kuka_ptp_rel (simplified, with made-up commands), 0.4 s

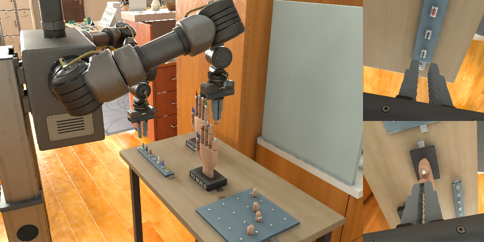R joints 113 9 -113 93 -70 22 75, 536 -86 287, 0 -1 -100, -99 -13 0, 5. L joints 91 42 -124 126 -61 -19 87, 376 290 86, 0 0 -100, -99 -13 0, 15. Torso joints 790. Base. Camera -26 -1089 749, 36 85 -39, 92 -40 -1

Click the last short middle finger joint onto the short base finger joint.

R: PTP_REL {A1 -0.54, A2 -0.69, A3 0.04, A4 -0.38, A5 0.10, A6 -0.39, A7 0.36}
R: GRIP(0.1)
L: PTP_REL {A1 -0.04, A2 0.22, A3 -0.03, A4 0.01, A5 0.09, A6 -0.06, A7 -0.24}
